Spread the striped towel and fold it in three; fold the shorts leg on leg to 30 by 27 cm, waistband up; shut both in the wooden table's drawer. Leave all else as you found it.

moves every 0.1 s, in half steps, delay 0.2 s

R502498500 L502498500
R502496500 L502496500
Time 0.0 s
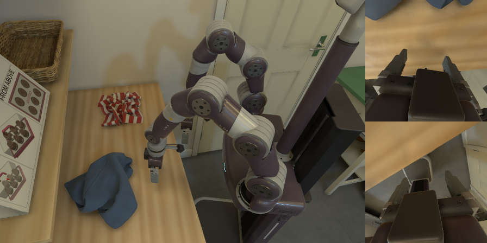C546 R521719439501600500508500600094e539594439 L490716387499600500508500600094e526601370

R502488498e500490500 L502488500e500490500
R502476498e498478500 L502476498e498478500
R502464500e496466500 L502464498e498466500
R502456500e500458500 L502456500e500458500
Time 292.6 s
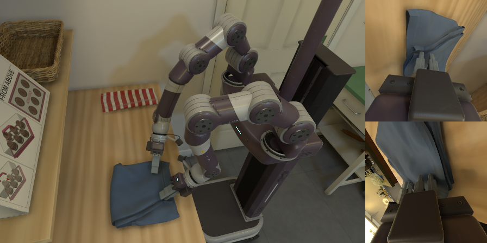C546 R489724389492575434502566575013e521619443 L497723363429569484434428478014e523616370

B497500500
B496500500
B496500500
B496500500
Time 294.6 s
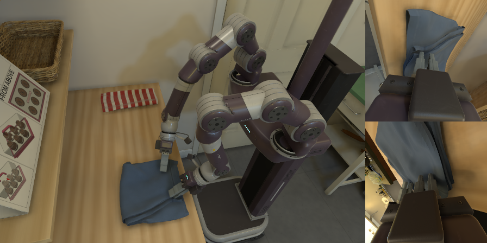C546 R498724392492575434502566575013e529619445 L506723365429569484434428478014e532616372

B496500500
B497500500
B497500500
B497500500
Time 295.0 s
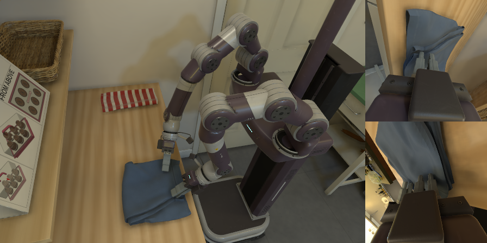C546 R500724392492575434502566575013e531619446 L508723366429569484434428478014e534616373

B497500500
hold
B498500500
hold
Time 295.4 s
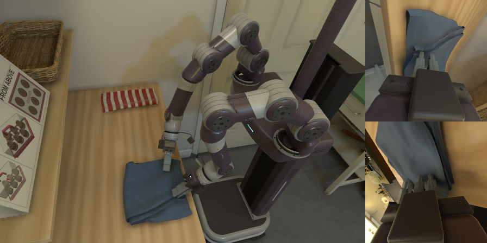C546 R501724393492575434502566575013e533619446 L509723366429569484434428478014e535616373

hold
hold
R502496502 L502496500
R502488504 L502488500
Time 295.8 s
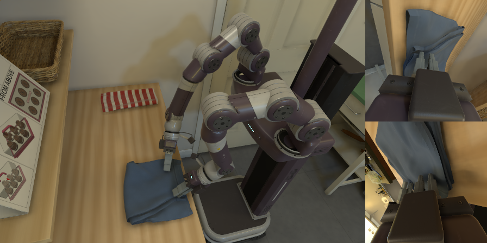C546 R501724393492575434502566575013e533619446 L510723366429569484434428478014e536616373

R502476506500500500507 L504476502500500500506
R502466512 L506464502
R502460518502498502507 L506460502500500500505
R502464526510492504500 L506466502
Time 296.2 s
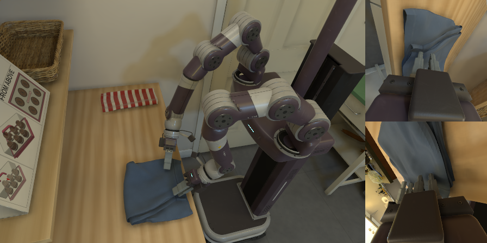C546 R501721394492575434502566575020e533617447 L510720366430569485434428478020e536614373

R502474532520484508500 L506474500500500496500
R502480538526480510500 L508478498
R500482542528478510504 L508482496500500496505
R500484546528478512500 L510486496500500496500
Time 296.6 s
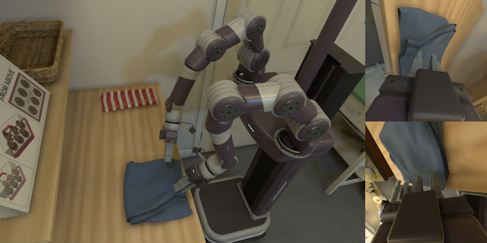C546 R502715400494581441493558581022e535608449 L511714366431571485433429478023e538606373

R500486548528478512500 L510486494500502496503
R500486550528478512500 L510486492500502496500
R498488552530478510504 L510488492500500494503
R496490550530478510500 L508490492
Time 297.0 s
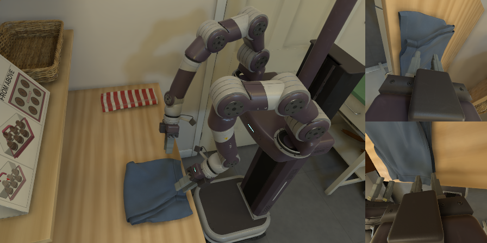C546 R502712409495590457476540588026e534599449 L513711365433573485430431479031e540602372

R496494550528478512500 L510492492500500496500
R496494550528478512500 L510492492500500496500
R496494548528480512504 L510492494500500494505
R496496538524484510500 L508494496
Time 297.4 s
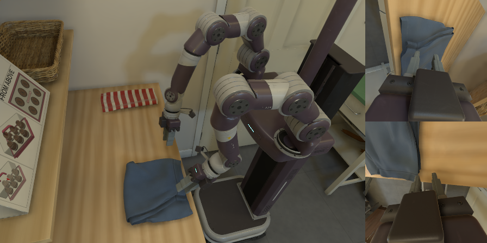C546 R501710420493597475459520589030e533592448 L515709363435575485428434479034e541598369

R496498530520486508500 L506494498
R496500524518486506500 L504494498500500498503
R498502522514482506500 L504494498500502496500
R498502526512474506504 L506494496
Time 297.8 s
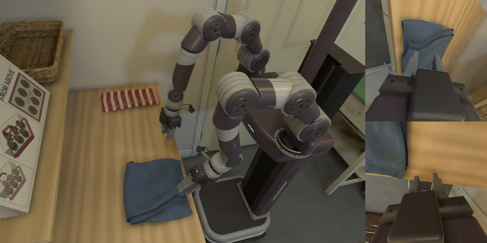C546 R499709427489599490448503585034e529587445 L516708362437576485427435479042e543596368

R496500530510468506500 L508492498500500498500
R494498530508466506500 L508490500500500498504
R494498526506464506500 L506490500500500498500
R494498526506464506503 L506492498500500496500
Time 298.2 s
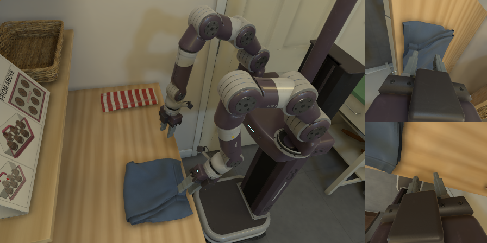C546 R499709433487599495432495573038e526586445 L517707361439578486425437479046e544594367

R492498524508464506500 L506494498
R492498524508466504500 L506494498500500498505
R494498522506466504500 L506492498500500498500
R494500522506466504504 L504492498
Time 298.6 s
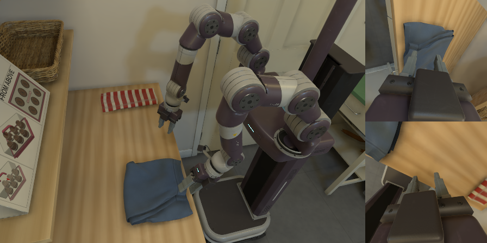C546 R497709438484599496415489552041e527586449 L518705361440579486424439479051e545591367

R494500522506466504500 L504494498498500498500
R494500522506464504500 L506494498498500498504
R496502520508464504500 L506494500500500498500
R494502518508466506503 L506494500500500496500
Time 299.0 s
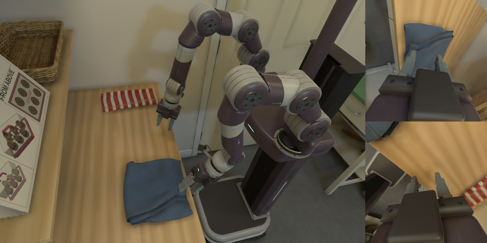C546 R495710442483598495405485529045e526587452 L519704360442580485423440480055e546590367

R494500516506466506500 L506494498
R494502516506466504500 L504494500500500498504
R494504514506468504500
R494504512504472504500 L502498500500500498500
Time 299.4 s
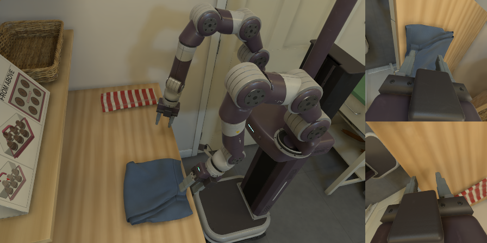C546 R494710446481598495402481502048e527588456 L520703360443581485422441480059e547588367

R498502508504476504500 L504498500
R500500506504482502503
R500498504502490502500
R502500502 L502498500
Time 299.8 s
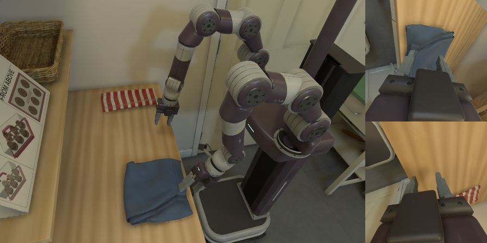C546 R493711448480598494404479482048e527589458 L520703360444582485421442480059e547587367

hold
hold
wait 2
B499500500
B493502500
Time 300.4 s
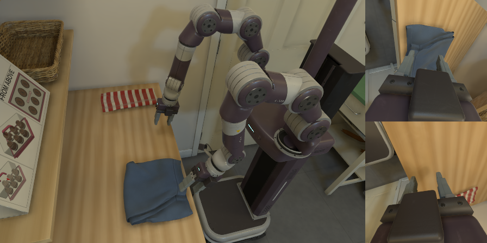C546 R493712448480598494404479479051e527589458 L520703360444582485421442480059e547587367

B483505500
L506496500500500500500 B471509500
B460513499
B450516499
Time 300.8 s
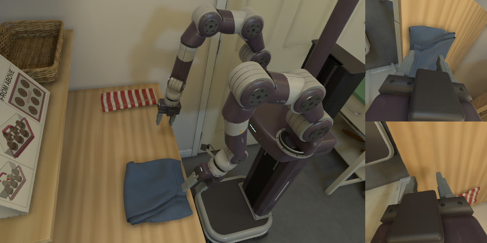C546 R496712448480598494404479479051e531589458 L524703360445582485421443480059e551587367

B443517499
B439518500
B437519500
B437519499
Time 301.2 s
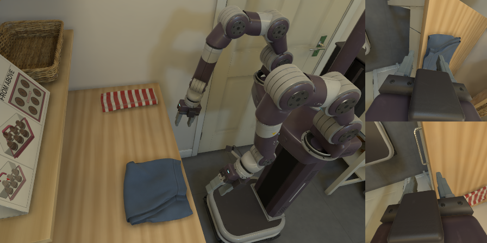C546 R520711448480598494404479480051e552589457 L547703359444582485421442480059e571587366

B439518499
B444517499
B451515500
B461512500
